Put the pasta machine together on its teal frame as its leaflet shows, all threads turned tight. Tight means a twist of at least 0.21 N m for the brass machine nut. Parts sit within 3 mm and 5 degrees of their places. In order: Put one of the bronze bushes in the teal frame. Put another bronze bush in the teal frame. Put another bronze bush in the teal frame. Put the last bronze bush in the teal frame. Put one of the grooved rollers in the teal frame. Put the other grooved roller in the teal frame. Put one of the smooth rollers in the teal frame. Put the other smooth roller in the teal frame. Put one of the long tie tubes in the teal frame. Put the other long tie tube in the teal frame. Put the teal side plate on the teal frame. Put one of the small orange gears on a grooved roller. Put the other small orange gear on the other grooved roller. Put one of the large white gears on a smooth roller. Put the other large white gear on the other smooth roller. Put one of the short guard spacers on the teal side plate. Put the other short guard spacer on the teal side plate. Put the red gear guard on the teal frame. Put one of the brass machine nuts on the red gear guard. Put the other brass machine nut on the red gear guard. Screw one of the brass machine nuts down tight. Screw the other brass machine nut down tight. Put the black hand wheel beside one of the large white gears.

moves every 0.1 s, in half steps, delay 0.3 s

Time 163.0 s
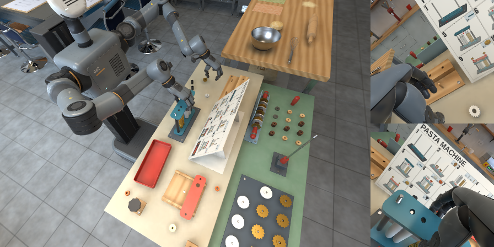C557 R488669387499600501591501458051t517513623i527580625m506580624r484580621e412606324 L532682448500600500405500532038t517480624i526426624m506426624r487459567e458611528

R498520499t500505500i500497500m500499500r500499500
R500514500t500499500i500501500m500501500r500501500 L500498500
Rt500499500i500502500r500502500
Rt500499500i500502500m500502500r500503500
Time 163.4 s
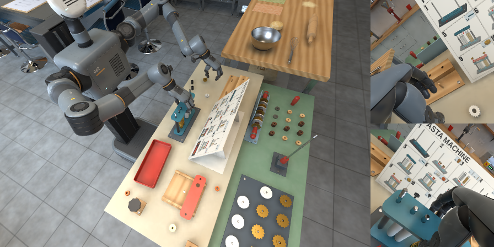C557 R488674387499600501591501458052t517512624i527580625m506580625r484580621e413608324 L532682448500600500405500532038t517480624i526426624m506426624r487459567e458611528

Rt500498500i500502500m500503500r500503500
Rt500495500i501505500m500506500r499506500
Rt500495500i501506500m500506500r499506500
hold
hold
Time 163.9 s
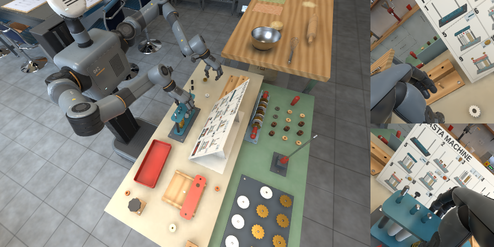C557 R488674387499600501591501458057t517509624i527583625m506583625r484583621e413609324 L532682448500600500405500532038t517480624i526426624m506426624r487459567e458611528

hold
hold
R500488500
R499476502
R497468501
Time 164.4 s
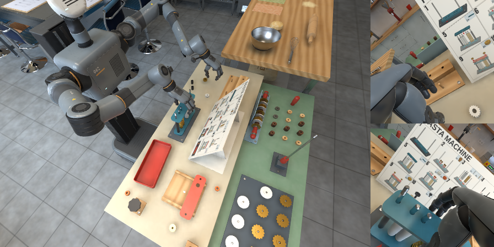C557 R488674387499600501591501458067t516505624i527588625m506588625r484589621e413609324 L532682448500600500405500532038t517480624i526426624m506426624r487459567e458611528

R500466500
R500468500
R500472500
R500474500501500503500e496480502
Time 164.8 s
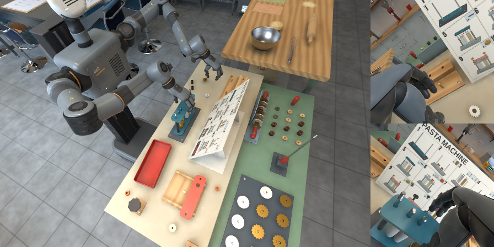C557 R488668387499600501591501458067t516505624i527588625m506588625r484589621e412606324 L532682448500600500405500532038t517480624i526426624m506426624r487459567e458611528

R501474498
R502478494500502500500
R504484486498504499500
R509492475500506500500
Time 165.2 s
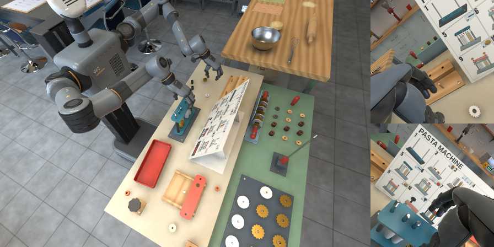C557 R488662387498600501591502458067t516505624i527588625m506588625r484589621e411602324 L532682448500600500405500532038t517480624i526426624m506426624r487459567e458611528

R514498464500506500500
R517502456500506500500
R519502453499506497500
R516502458499506497500
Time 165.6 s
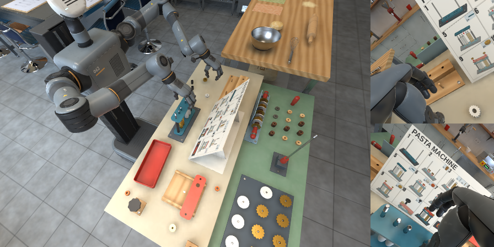C557 R490660382498600501589502455067t516505624i527588625m506588625r484589621e410602323 L532682448500600500405500532038t517480624i526426624m506426624r487459567e458611528

R512502467500508500500
R508502481
hold
hold
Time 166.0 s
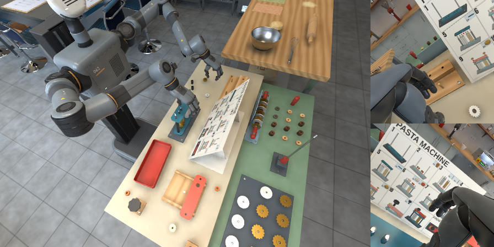C557 R494661372499600501587501450067t516505624i527588625m506588625r484589621e407603320 L532682448500600500405500532038t517480624i526426624m506426624r487459567e458611528

hold
Ri500501500m500499500
Rt500496500i500505500m500489498r501493499
Rt500489500i501511500m500466481r502472490
Rt500485499i501514499m500460463r503455467
Rt501487498i501511499m500470459r502461454
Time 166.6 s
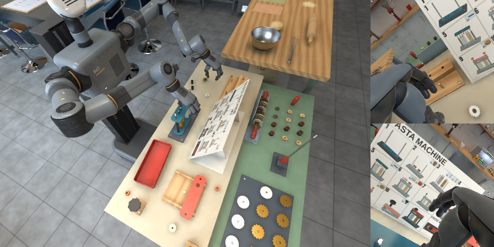C557 R494661372499600501586501449067t516505624i527589625m506588625r484589621e407603320 L532682448500600500405500532038t517480624i526426624m506426624r487459567e458611528

Ri501506499r501481462
hold
Rm500499494r500499493
Rm500500495r500500495
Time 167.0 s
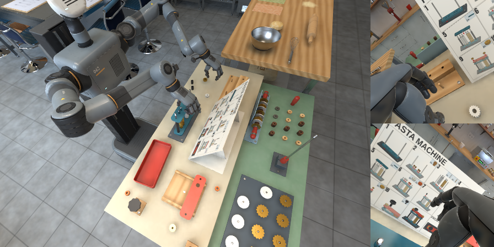C557 R494661372499600501586501449069t517489622i529604624m506545585r487541582e407603320 L532682448500600500405500532038t517480624i526426624m506426624r487459567e458611528

hold
hold
hold
R504498483501504498500t500507502i500499501
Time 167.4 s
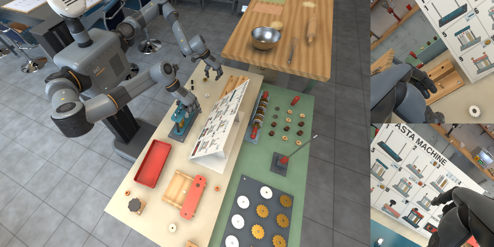C557 R494661372499600501586501449070t517488622i529605624m506543575r487540568e407603320 L532682448500600500405500532038t517480624i526426624m506426624r487459567e458611528

R509498461505506496500t499514502i499493501
R513500437509510494500t500517501i499489501e469504478
R513502418512514493500t500513500i499486500e461506472
R510508404514518490500t500510500i499488500e452514467
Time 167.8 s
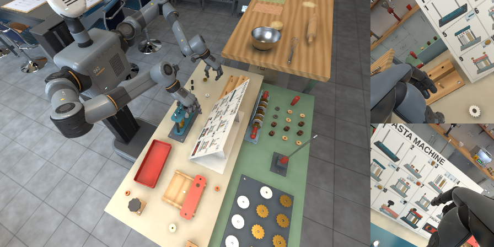C557 R495661368500600502585501447062t517494623i529602624m506543575r487540567e405604319 L532682448500600500405500532038t517480624i526426624m506426624r487459567e458611528

R505516401515520488500t500512500i499488500e446518465
R497526398516520486500t500515500i499487500e441520466
R492530399517522485500i499488500
R494536403515522484500t500498500i500499500
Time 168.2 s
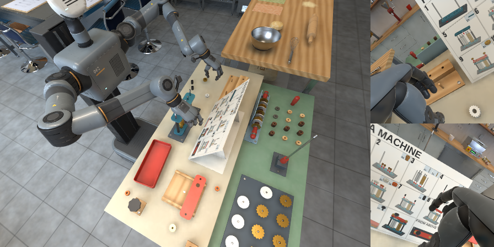C557 R497662348508599511578501437038t517510624i527586625m506543575r487540567e395606312 L532682448500600500405500532038t517480624i526426624m506426624r487459567e458611528

R502542406513522484500t500502499i500496499m500500499r500500499
R513548411513520484500t500497500i500498500m500501500
R522552414511518486500t500503500i500496500
R533556424509516487500t500503500i500496500m500500501
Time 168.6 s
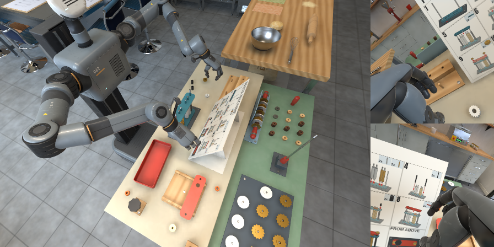C557 R497670327522595520566501425026t517517624i526577625m506543574r487540567e384612306 L532682448500600500405500532038t517480624i526426624m506426624r487459567e458611528

R541560429509516487500t500507499i499494499m500500499e521536504
R547560435508516488500t500501500i500499500m500500501
R554560439506514487500t500503500i500497500m500499500
R554560442505512489500t500509498i499491498m500500498r500501498
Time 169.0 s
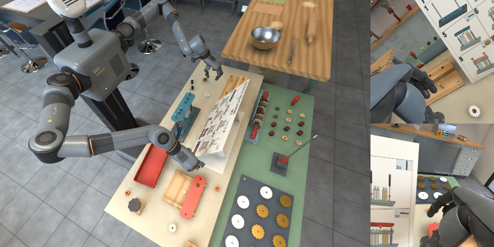C557 R504683309534591525556501417019t517521623i526571624m506544575r487540566e385620306 L532682448500600500405500532038t517480624i526426624m506426624r487459567e458612528

R554562442504510491500t500502500i500498500m500500499r500501500
R553556448501508491500t500497501i501504501m500500501r500500501
R550550456501508491500e559542541
R538536467m500500501e547528538
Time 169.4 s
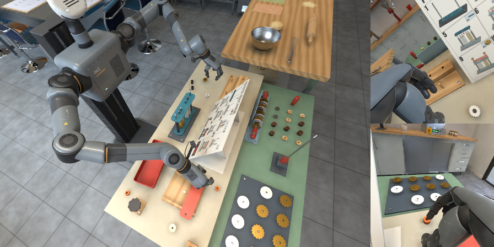C557 R516696296543587525549502413010t517528622i525565623m506544573r487541565e395632310 L532682448500600500405500532038t517480624i526426624m506426624r487459567e457612528

R527524480i500501500
R515512491t500499500
hold
hold
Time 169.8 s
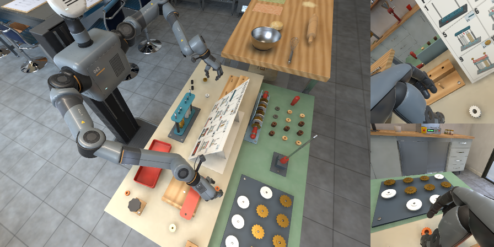C557 R524705288547585525546501411019t517522624i526571625m506544575r487540567e406639318 L532682448500600500405500532038t517480624i526426624m506426624r487459567e458612528

hold
hold
hold
hold
R502500501
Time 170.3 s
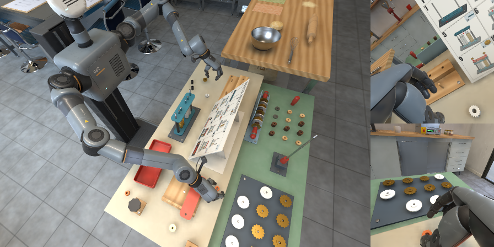C557 R525705287547585524545500411019t517522624i526571625m506544575r487540567e407639319 L532682448500600500405500532038t517480624i526426624m506426624r487459567e458612528

hold
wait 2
R499510502
R499520502503500499500t500504500i500498500
R499524502t500506500i500496500
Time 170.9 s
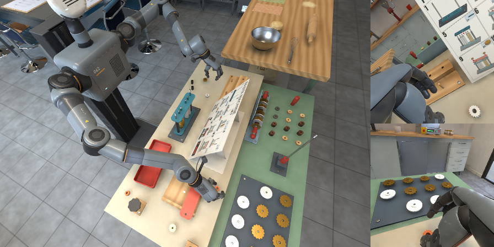C557 R525705287547585524545500411019t517522624i526571625m506544575r487540567e407639319 L532682448500600500405500532038t517480624i526426624m506426624r487459567e458612528

R498524499i500496500
R500524500t500505500i500495500
R500518500t500504500i500495500
R500510500t500504500i500495500
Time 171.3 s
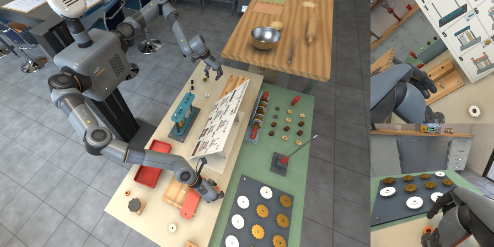C557 R525710288547585525545501411013t517527624i525568625m506544575r487540567e408642321 L532682448500600500405500532038t517480624i526426624m506426624r487459567e458611528

Rt499505500i499495500
Rt499505500i500495500
Rt499503499i500498499
Rt500507498i500494498m500500498r500500498
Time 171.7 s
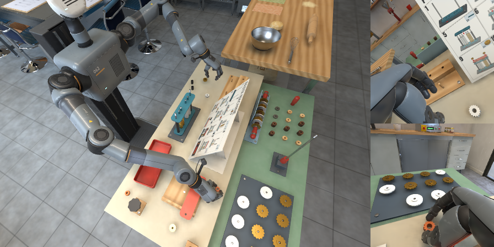C557 R525712288547584525545501411007t518530624i525563625m506544575r487540567e409644322 L532682448500600500405500532038t517480624i526426624m506426624r487459567e458611528

Rt500510497i499492497m500500497r500500497
Rt500510497m500500497
Rt500511497i500491497m500500497r500500497
R499508497t500510497m500500497r500500497
Rm500500497r500500497
R499506497m500500497r500500497
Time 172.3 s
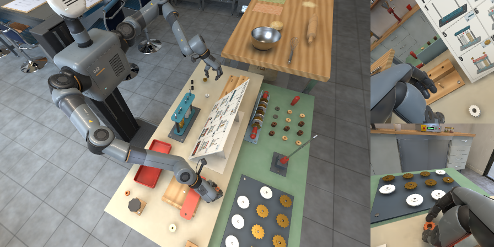C557 R525712288547584525545501411005t518531624i525561625m506544572r487540564e409644322 L532682448500600500405500532038t517480624i526426624m506426624r487459567e458612528

R499498497
R498486499m500500497r500501497
R489472510500496500500t501508498i499493498m500500497
R479460522500490500500t502505499i500496499
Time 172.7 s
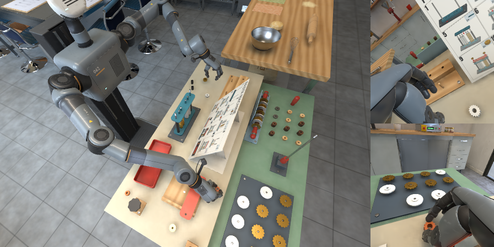C557 R525712288547584525545501411005t517531623i525561625m506544568r487540560e408643322 L532682448500600500405500532038t517480624i526426624m506426624r487459567e458612528

R465450532500484500500t501501500m500501500r500501500e448454455
R456442543500480500500t500500501i500501500r500501501
R450438548502478501500t499499502i500500502m500500510r500499509
R446434553502474501500t499501501
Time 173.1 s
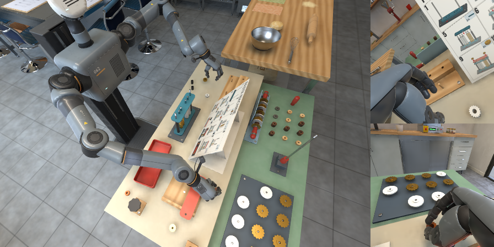C557 R522705291546585527550501413000t518537622i524556623m506544565r487541558e401637314 L532682448500600500405500532038t517480624i526426624m506426624r487459567e458611528

R446432558502472501500t500503500i500498501
R448434562502474501500t500505500i500494500e445440481
R463450550502480501500i500494500
R482480524t500501500i500496499
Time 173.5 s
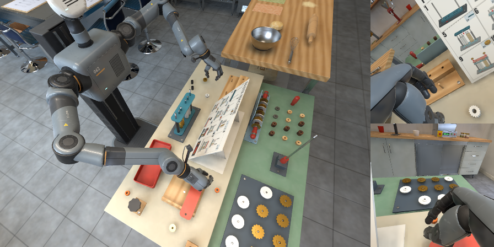C557 R511691302541585534564500423000t517537624i524557625m506544574r487540566e386626306 L532682448500600500405500532038t517480624i526426624m506426624r487459567e458611528

R497500505502496501500t500505498i499493497m500500499r500500499
Rt500507498i499493497m500500497r500500498
Rt501506499i500497499r500500497
Rt501505499i500501500m500500498
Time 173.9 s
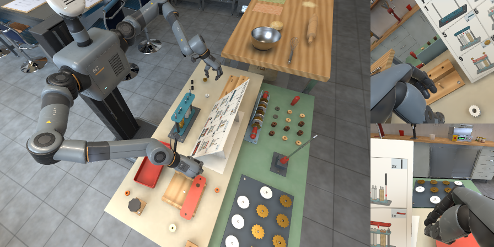C557 R504682311537585539572501430000t517539624i524551625m506544575r487540567e381620305 L532682448500600500405500532038t517480624i526426624m506426624r487459567e458611528

Rt501503500i500502501m500499500r500500501
Rt501503499m500500501
Rt501504499m500500502
Rt501503499r500500501
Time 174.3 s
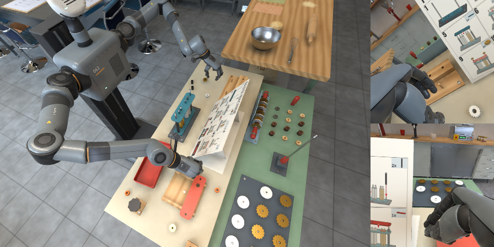C557 R504683310536584539572501431000t516539624i524549624m506544572r487540564e381620305 L532682448500600500405500532038t517480624i526426624m506426624r487459567e458611528

Rt501503499i500498499
hold
hold
hold
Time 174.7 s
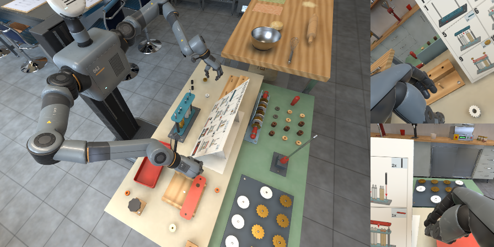C557 R504683310536584539572501431000t516540624i524551625m506544574r487540566e381620305 L532682448500600500405500532038t517480624i526426624m506426624r487459567e458611528

Rt501504499
Ri500501500
hold
Rt501503499
hold
hold
Rt500504499
hold
Rt501504499r500500499
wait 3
Rt501503499
hold
hold
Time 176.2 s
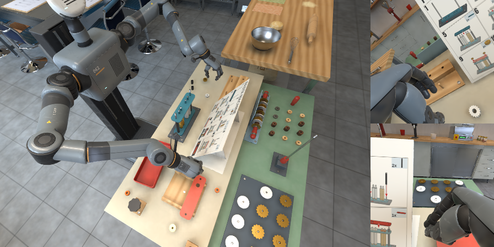C557 R504683310536584539572501431000t515539624i524549624m506544573r487540565e381620305 L532682448500600500405500532038t517480624i526426624m506426624r487459567e458611528

Rt501504499m500500499
hold
hold
hold
hold
hold
Rt500503499
hold
hold
Rt501503499
hold
hold
Rt501504499
Rm500500499r500500499
hold
hold
hold
Rt501503499
hold
hold
Ri500501500
Rt501504499
hold
hold
hold
Rt500503499
hold
hold
Rt501503499i500502500
hold
hold
hold
Rt501504499i500501500m500500499
Rr500500499
hold
Rt501503499i500502500
hold
hold
hold
Rt501504499
hold
hold
hold
hold
Rt501503499
hold
hold
hold
Rm500500499
hold
Rr500501499
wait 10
Ri500502500
Ri500502500
Ri500502500
Ri500502500
Ri500502500
Ri500502500
Ri500502500
Ri500502500
Ri500502500
Ri500502500
Ri500502500
Rt500503499i500502500
Ri500502500
Ri500502500
Ri500502500
Ri500502500
Ri500502500
Ri500502500
Ri500502500
hold
Rm500500499
Rt501504499
hold
hold
Rt501503499
hold
hold
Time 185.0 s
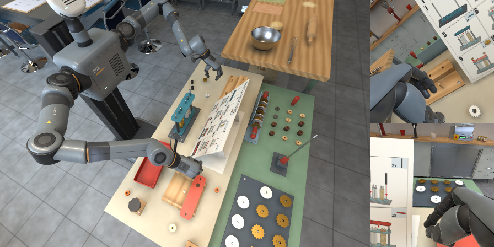C557 R504683310536584539572501431000t514539623i524549624m506544570r487541561e381620305 L532682448500600500405500532038t517480624i526426624m506426624r487459567e458611528

Ri500501500
Rt501504499
hold
Rt501503499i500502500
Ri500502500
Ri500502500
Ri500502500
Rt501504499
hold
Rr500500499
Ri500502500
Rt501503499i500502500
Ri500502500
Ri500502500
Ri500502500
Ri500502500
Ri500502500
Ri500502500
Ri500502500
Rt501503499i500504501
Rt500497500i501512503m500499503
Rt499484503i502525505m500501521r500500501
Rt497462502i504544502m500526547r500499503
Rt502456499i505550496m500552549r500499504
Rt503465496m500559530r500499504
Rt503480496i502517495
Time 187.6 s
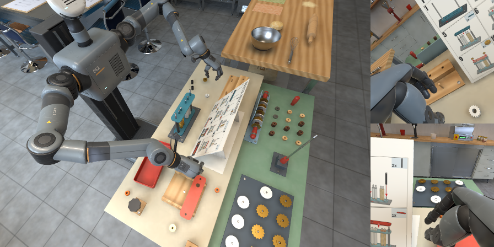C557 R504683310536584539572501431019t513523626i526572629m506545594r487541563e381620305 L532682448500600500405500532038t517480624i526426624m506426624r487459567e458611528

Rt501490498m500519500
hold
hold
R501500498500498500500t501503501i500499500m500497500
